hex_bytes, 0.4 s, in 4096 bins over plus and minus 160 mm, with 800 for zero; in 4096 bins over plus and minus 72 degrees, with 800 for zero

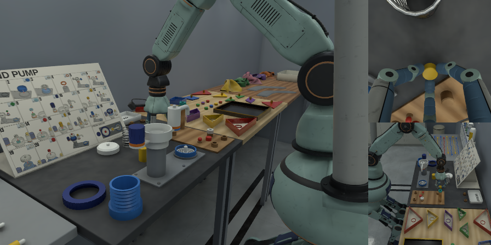R -85 348 899, 1 100 0, 24 0 97, 23, tips 0 -19 147, 17 10 147, -17 10 147. Base. Camera 376, 1 31 95, 100 -4 0

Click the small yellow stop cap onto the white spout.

7A678740E7FC804627F7880090A7606B173C71094E744706800800800
